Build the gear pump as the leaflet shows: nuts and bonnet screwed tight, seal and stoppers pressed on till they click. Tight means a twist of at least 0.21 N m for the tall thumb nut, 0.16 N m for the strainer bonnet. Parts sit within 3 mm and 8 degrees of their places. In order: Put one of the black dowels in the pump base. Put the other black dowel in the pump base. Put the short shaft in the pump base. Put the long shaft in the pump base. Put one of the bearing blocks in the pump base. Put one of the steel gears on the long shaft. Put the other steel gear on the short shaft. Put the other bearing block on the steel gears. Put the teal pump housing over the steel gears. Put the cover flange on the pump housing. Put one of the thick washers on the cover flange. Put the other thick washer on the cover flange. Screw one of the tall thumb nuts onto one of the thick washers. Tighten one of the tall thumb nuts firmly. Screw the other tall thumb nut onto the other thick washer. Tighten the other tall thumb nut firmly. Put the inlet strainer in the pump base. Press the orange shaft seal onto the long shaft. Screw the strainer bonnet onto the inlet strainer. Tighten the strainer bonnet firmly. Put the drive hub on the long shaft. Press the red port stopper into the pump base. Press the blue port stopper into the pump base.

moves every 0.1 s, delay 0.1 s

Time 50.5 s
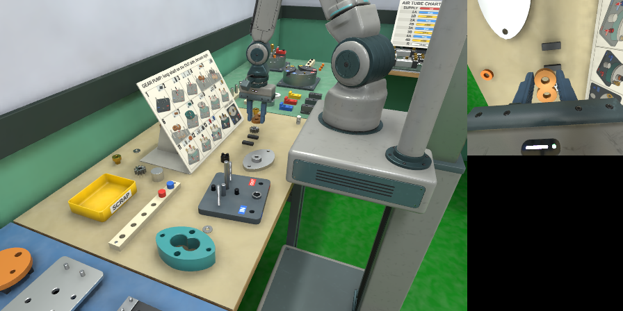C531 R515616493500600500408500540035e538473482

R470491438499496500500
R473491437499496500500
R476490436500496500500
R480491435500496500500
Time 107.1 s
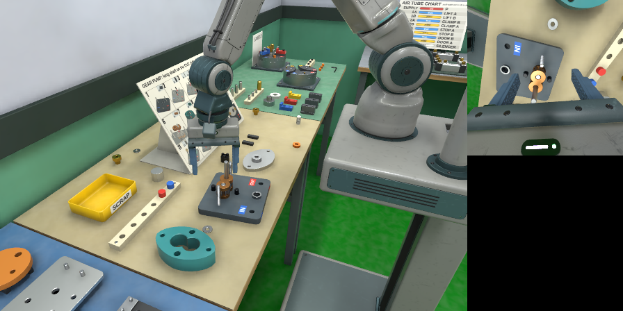C531 R486608403500600500402500479110e530482439

R483511458499458500500
R483511458500459501500
R482511456500459501500
R483513457499462500500
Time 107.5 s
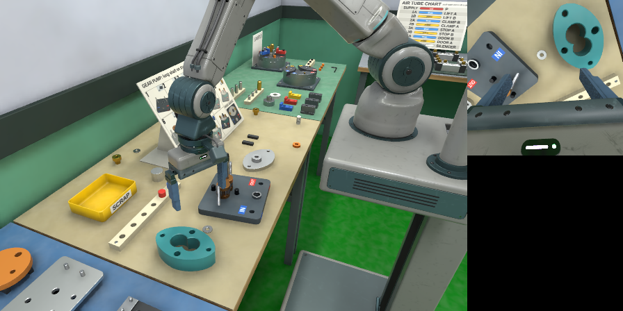C531 R479613385500600500432500427110e519494435

R483516459499466500500
R487518468500476501500
R493517481500487501500
R498512493
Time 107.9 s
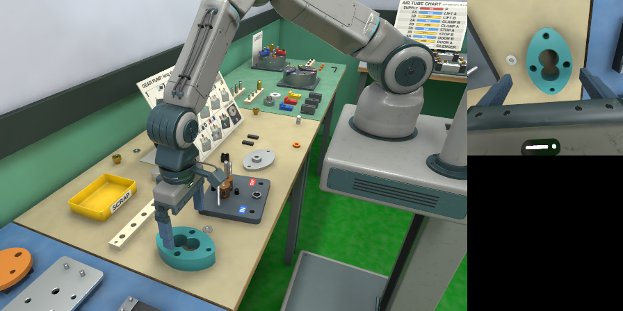C531 R474620371500600500463500407110e512506428

R499506500499499500500
R500501500
hold
hold
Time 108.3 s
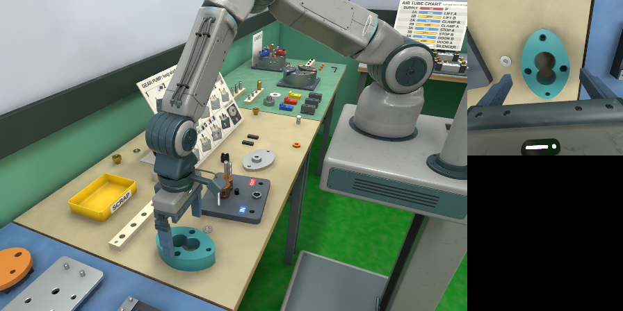C531 R473621371500600499464499407110e511507428

R500506500
R500512500
R500519500
R500520499
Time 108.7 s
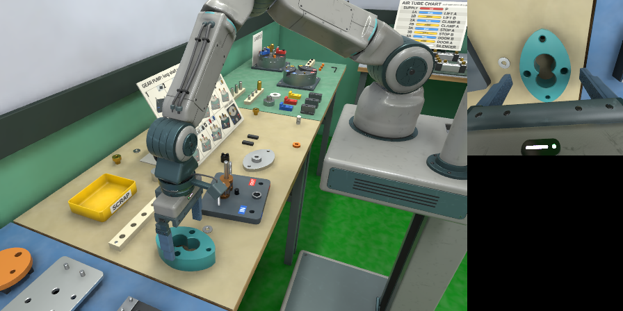C531 R473627371501600499463499407110e510510427

R500517500
R500512500500501501500
hold
R501502500500500500500
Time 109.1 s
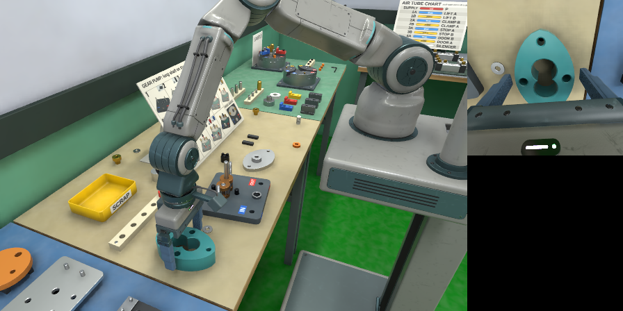C531 R473631371500600499463499407110e509513426

hold
R500500500500500500486
R500500500
hold
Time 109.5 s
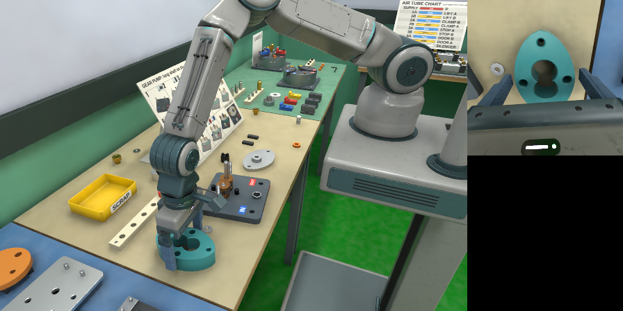C531 R473631371500600499463499407096e509513426

hold
R500500500500500500484
hold
hold
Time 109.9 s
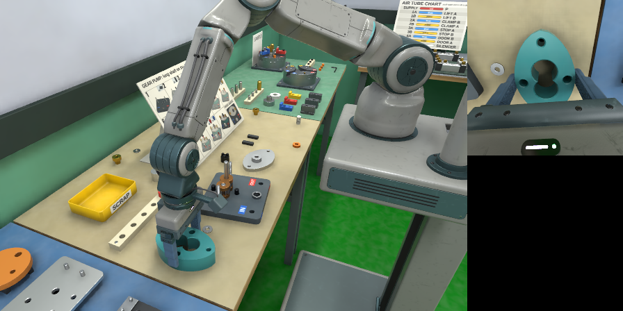C531 R473631371500600499463499407089e509513426

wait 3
R500491500
R500482501
R501469503500502500500
R504460509500506500500
R509460524500516500500
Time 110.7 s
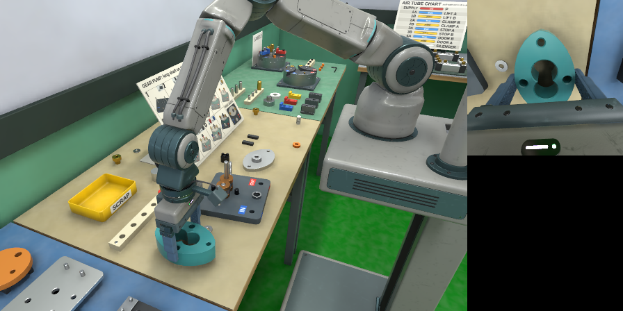C531 R473623372500600499461499408089e512506429

R515465538500527500500
R518473546500536500500
R518479545500540500500
R518483543501541500500
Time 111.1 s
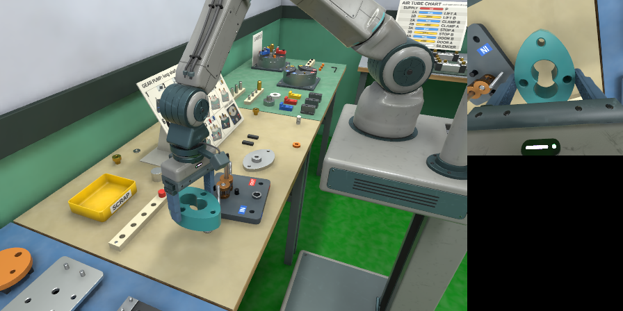C531 R481610389500600499422499437089e523489437

R517483542500540500500
R517483543500540500500
R518483544500540499500
R518485543500537499500
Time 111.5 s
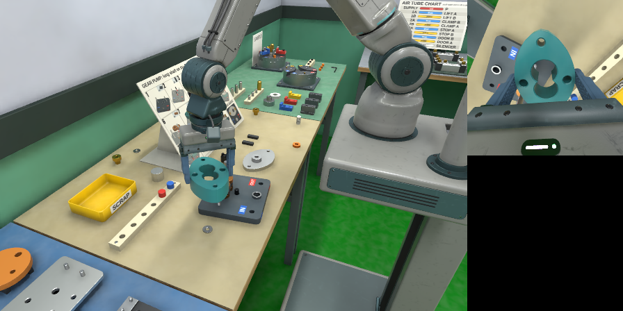C531 R488604407500600499400499492089e535478441

R516487540500531500500
R512494530501521500500
R508501518501512500500
R503502507500505499500
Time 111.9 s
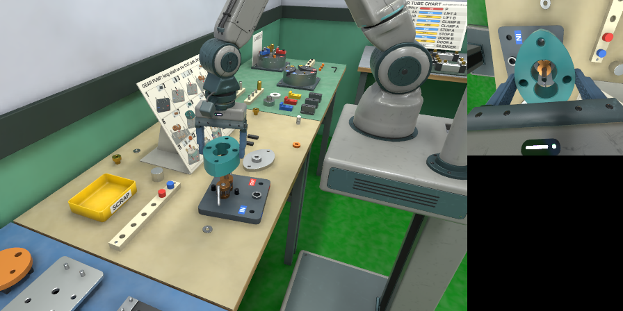C531 R493601419499600500403499524089e541473444

hold
R500498500500500500500
R501498500
hold
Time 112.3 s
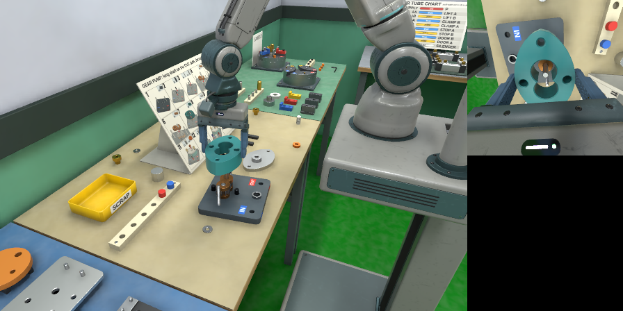C531 R493602420500600500404500527089e541473444

R500498500
R500500500
R500503500
R500504500
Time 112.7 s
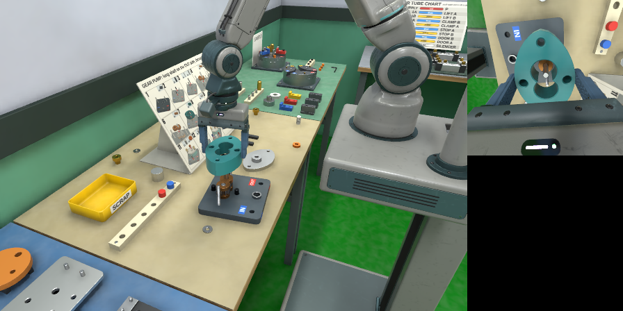C531 R493603420500600500404500527089e541473444

R501504500
R501503500
R501503501
R500503501
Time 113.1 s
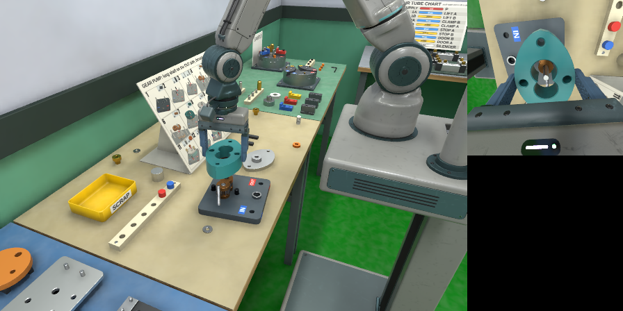C531 R494605420500600500404500527089e539475444

R500504500
R500504500
R500503500
R501503500
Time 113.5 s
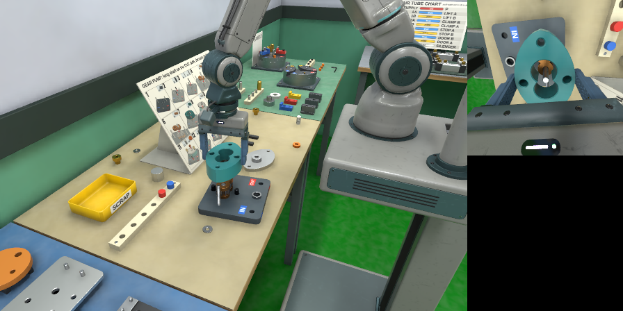C531 R493608420500600500404500527089e537476444

R501504500
R500504500
R500503500
R500503500
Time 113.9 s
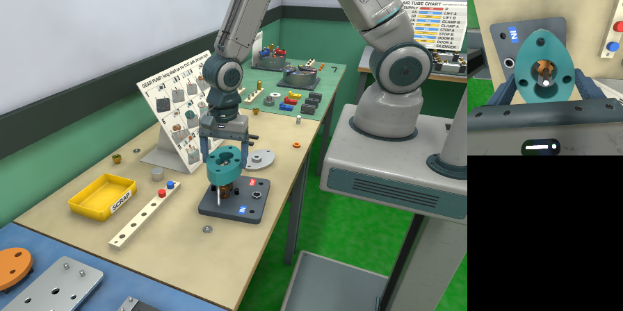C531 R493610420500600500404500527089e535477443

R501503500
R500504500
R500504500
R500504500
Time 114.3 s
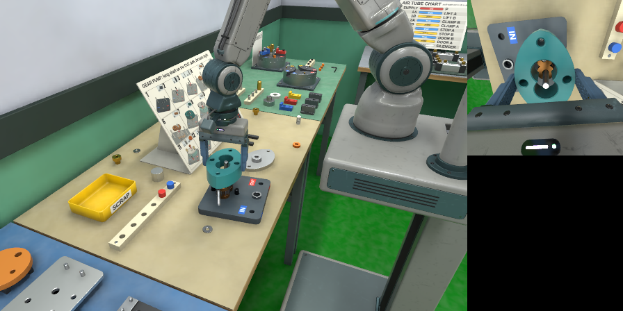C531 R493613420500600500404500527089e534479443

R501503500
R501503500
R501503500
R500503500
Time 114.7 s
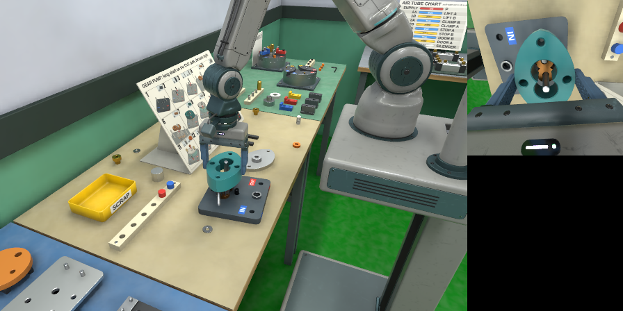C531 R494615420500600500404500527089e532480442

R500504500
R500504500
R500503500
R501503500
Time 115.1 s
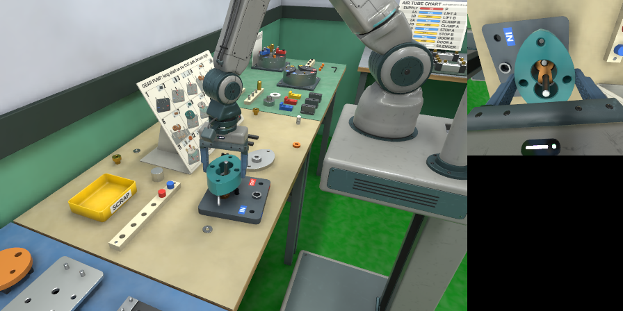C531 R493617420500600500404500527089e530481441

R501503500
R501504500
R500504501
R500504501
